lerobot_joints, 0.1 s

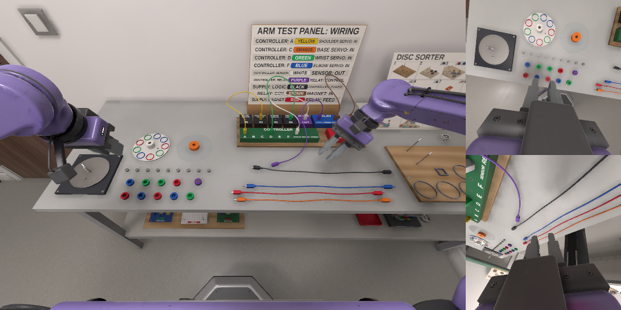R joints 137 50 25 91 -6 -82 65, 501 -294 125, -14 45 -88, -60 -75 -29, 21. L joints 169 76 35 132 -50 -100 80, 421 290 244, 37 0 -93, 0 -100 0, 21. Torso joints 686. Head 0 52. Camera 125 0 596, 62 0 -78, 0 -100 0
{"right_j1.pos": 136.8, "right_j2.pos": 50.0, "right_j3.pos": 25.0, "right_j4.pos": 90.8, "right_j5.pos": -5.8, "right_j6.pos": -82.3, "right_j7.pos": 65.2, "right_grip.pos": 22, "left_j1.pos": 169.4, "left_j2.pos": 76.4, "left_j3.pos": 34.7, "left_j4.pos": 132.4, "left_j5.pos": -49.7, "left_j6.pos": -100.4, "left_j7.pos": 80.1, "left_grip.pos": 22, "t1.pos": 686.1, "pan.pos": 0.0, "tilt.pos": 51.7}

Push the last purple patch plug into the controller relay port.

{"right_j1.pos": 132.4, "right_j2.pos": 47.9, "right_j3.pos": 25.7, "right_j4.pos": 88.9, "right_j5.pos": 4.9, "right_j6.pos": -85.3, "right_j7.pos": 72.3, "right_grip.pos": 22, "left_j1.pos": 169.4, "left_j2.pos": 76.4, "left_j3.pos": 34.7, "left_j4.pos": 132.4, "left_j5.pos": -49.7, "left_j6.pos": -100.4, "left_j7.pos": 80.0, "left_grip.pos": 22, "t1.pos": 686.1, "pan.pos": -0.1, "tilt.pos": 51.7}
